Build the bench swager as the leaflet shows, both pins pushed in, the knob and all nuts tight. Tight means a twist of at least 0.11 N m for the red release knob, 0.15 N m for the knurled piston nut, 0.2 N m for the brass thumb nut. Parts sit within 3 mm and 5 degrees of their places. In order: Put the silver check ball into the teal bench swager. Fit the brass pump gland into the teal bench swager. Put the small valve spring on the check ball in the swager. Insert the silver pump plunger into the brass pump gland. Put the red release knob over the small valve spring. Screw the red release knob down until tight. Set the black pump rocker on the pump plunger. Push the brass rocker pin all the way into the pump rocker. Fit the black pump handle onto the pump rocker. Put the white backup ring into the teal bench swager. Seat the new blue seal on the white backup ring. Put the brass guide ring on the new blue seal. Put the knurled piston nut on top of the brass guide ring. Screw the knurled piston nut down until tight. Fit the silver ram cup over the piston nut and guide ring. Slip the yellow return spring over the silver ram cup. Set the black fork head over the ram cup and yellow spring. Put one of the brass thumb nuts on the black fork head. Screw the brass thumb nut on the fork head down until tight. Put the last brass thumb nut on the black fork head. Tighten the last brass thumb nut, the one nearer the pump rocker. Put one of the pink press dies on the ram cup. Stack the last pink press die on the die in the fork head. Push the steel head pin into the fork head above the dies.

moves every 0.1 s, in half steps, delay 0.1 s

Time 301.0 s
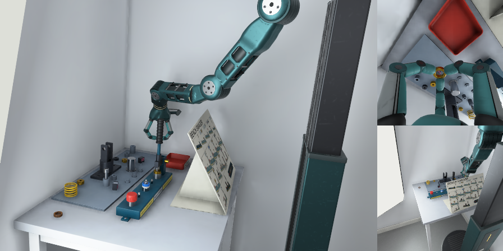C515 R475615613500600500499500400021t500481636i515509636m483510636e527545558

hold
hold
hold
R499482488500502500500 B500500500
R495468474502506498500
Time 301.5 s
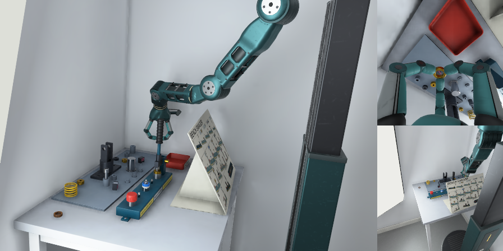C515 R475615614500600500499500400021t500481636i515509636m483510636e527545558

R486468451502512494500
R476476427501516490500
R467478404503520488500
R462478390507524488500
R464480380507526488500
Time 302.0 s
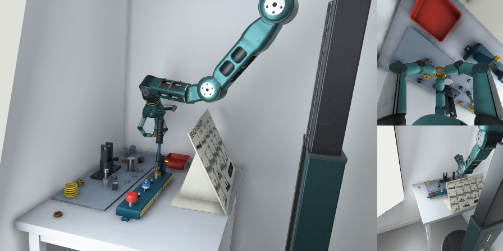C515 R469608596507600502486503401021t500481636i515509636m483510636e524545551

R468480377509526486500t500505496i495497497m507497496
R474480377509522488500m507497496
R484484377509518490500t500505497m507497496
R498492384508514492500m507497496
R507500396506510494500m507497497
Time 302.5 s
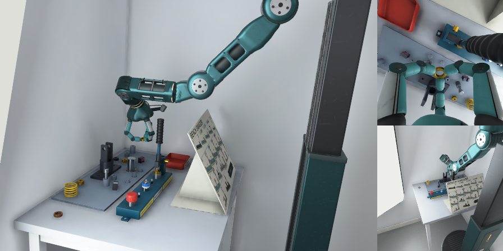C515 R463603565518598509467515407021t500481635i515509636m483510636e513541537

R515516405500506500500m507497496
R517532409494506504500m507498496
R521548409490508508500m507497496
R521554409489510511500m507498496
R522556417491512510500m507498496
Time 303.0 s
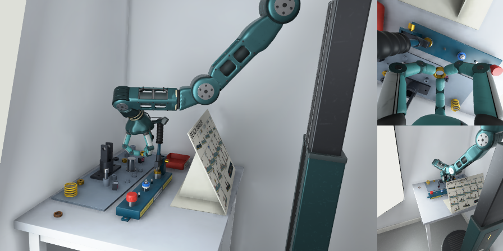C515 R467610540516599506460512409021t500481636i515509636m483510636e515543526

R518550429492514508500m507498496
R514544453494512506500m507498496
R509538476496508502500m507498497
R504524492m507498497
R500508498m507498497
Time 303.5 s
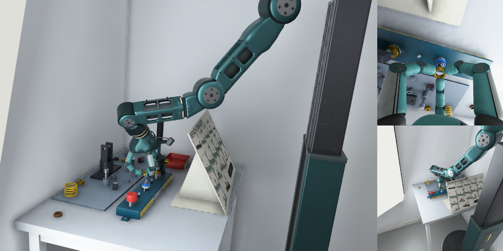C515 R471622527511599501451506413021t500481636i515509636m483510636e518545521

Rm508498496
Rm508498496
R500500500m508498496
R502506498498500502500m508498496
R502512498m508498496
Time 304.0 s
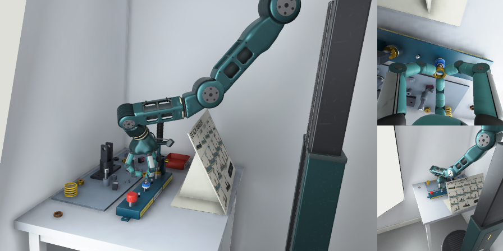C515 R471623526511599500451505413021t500481636i515509636m483510636e518544521

R502520500m508498496
R500524500t500504498m508498496
R500518500m508498496
R502510500m508498496
R504504500m508498496
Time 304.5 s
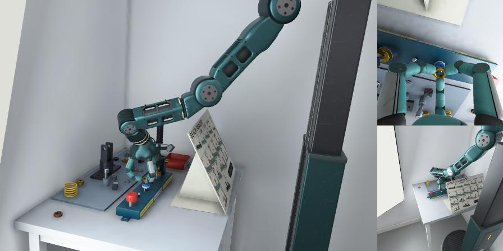C515 R471627526510600499451504413021t500481636i515509636m483510636e517543521

R506502500m508498496
R504500500500498504500m508498496
R504502500500498508500i494496497m508498496
R502504500501500512500m508498496
R502504500499500512500m508498496
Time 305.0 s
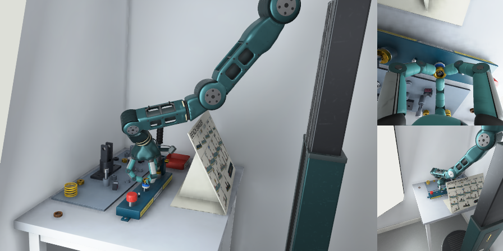C515 R472628526506600500452503412021t500481636i515509636m483510636e520545521

R500504500498500508500m508498496
Rm508498496
Rm508498496
Ri494496496m508498496
Rm507498496
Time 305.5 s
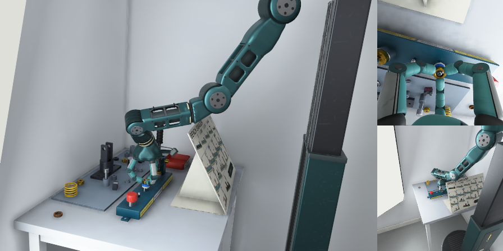C515 R472629526501600499452500412021t500481636i515509636m483510636e524548522

R500502500500500502500m507498496
R500504500500500504500m507498496
Rm507498496
Rm507498496
Rm507498496
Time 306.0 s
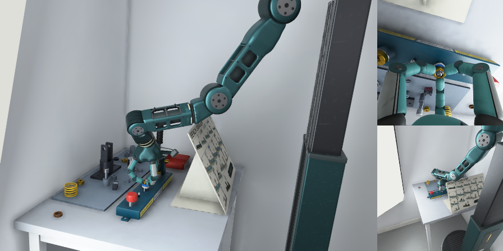C515 R472629526500600499452499412021t500481636i515509636m483510636e525549522

Rm507498496
Rt500503498i495497497m506499497
Rt500501499i498499499m502499499
Rt500499500i501500500m499500500
Rt500499500i501501500
Rt500498500i502501500m499501500
Rt500498500i502501500m498501500
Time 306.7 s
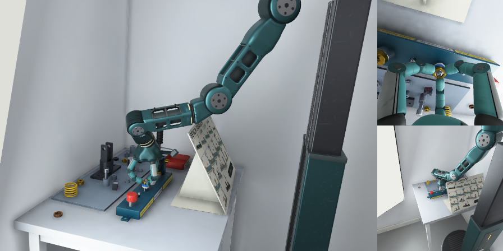C515 R472629526500600499452499412024t500480636i516509637m482510636e525549522

Rt500495500i506503499m495503499
Ri505503500m496502500
hold
hold
R500498500
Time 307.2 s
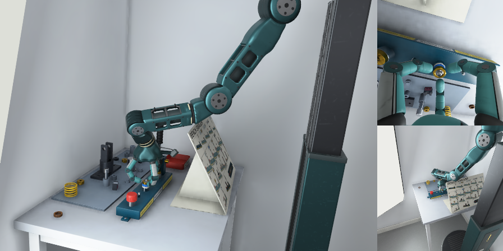C515 R472629526500600499452499412035t500474636i522513636m478513636e525549522

R500488500
R502474500
R502464500
R502464500
R500476500
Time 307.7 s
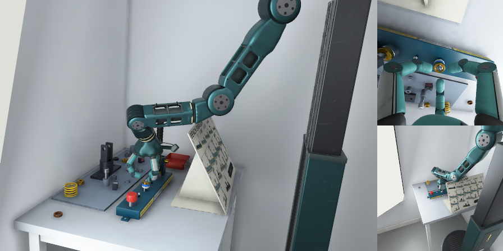C515 R472624526499600499452499412035t500474636i522513637m478513636e527550522

hold
hold
hold
hold
B501500500
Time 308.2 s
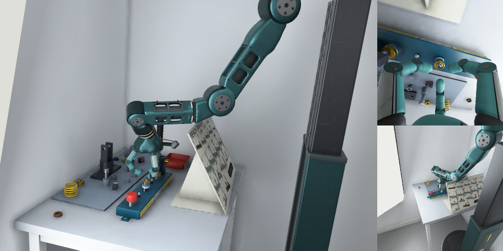C515 R472622526500600499452499412035t500474636i522513637m478513636e527550522

B509500500
B525500500
B541500500
B551500500
B551500500
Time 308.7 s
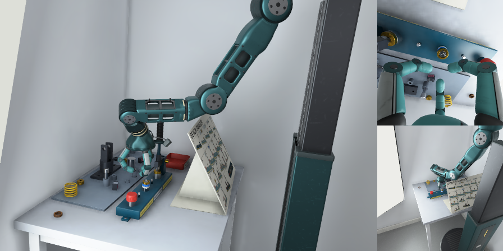C515 R462621529499600499452499412035t500474636i522513637m478513636e519550524

B544500500
B529500500
hold
hold
hold
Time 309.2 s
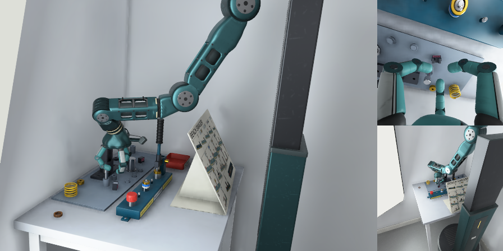C515 R444622533500600499452499412035t500474636i522513637m478513636e501550529

hold
hold
hold
hold
hold
